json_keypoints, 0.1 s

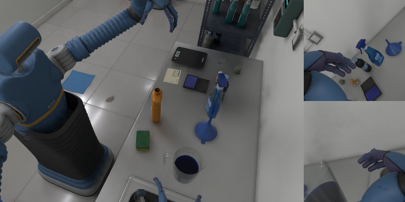R 868 -194 107, 6 90 -42, 100 -7 0, 116, tips 15 -44 128, 23 128 131, 6 128 131, -11 128 127. L 590 331 431, 0 0 -100, -100 0 0, 116, tips 15 27 139, 23 -111 142, 6 -111 142, -11 -111 137. Camera 859 -459 939, -22 59 -78, 94 35 1
{"right": {"points": [860.1, -302.1, 157.9, 799.6, -188.9, 107.2, 935.5, -198.2, 107.2], "thumb": [14.9, -43.7, 128.3], "index": [23.1, 128.0, 131.1], "middle": [6.1, 128.3, 130.7], "ring": [-10.6, 128.3, 126.6]}, "left": {"points": [590.1, 330.8, 551.2, 521.7, 330.6, 431.3, 657.9, 330.7, 431.0], "thumb": [15.1, 26.8, 138.8], "index": [23.1, -110.9, 142.1], "middle": [6.0, -110.8, 142.1], "ring": [-10.5, -111.5, 137.5]}}

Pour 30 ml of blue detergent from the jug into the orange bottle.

{"right": {"points": [862.5, -286.2, 152.0, 800.9, -173.6, 101.4, 936.9, -181.7, 101.2], "thumb": [14.9, -34.7, 134.3], "index": [23.1, 117.0, 139.1], "middle": [6.1, 117.3, 138.8], "ring": [-10.6, 117.3, 134.6]}, "left": {"points": [590.0, 330.6, 551.2, 521.8, 330.5, 431.3, 658.0, 330.5, 431.1]}}
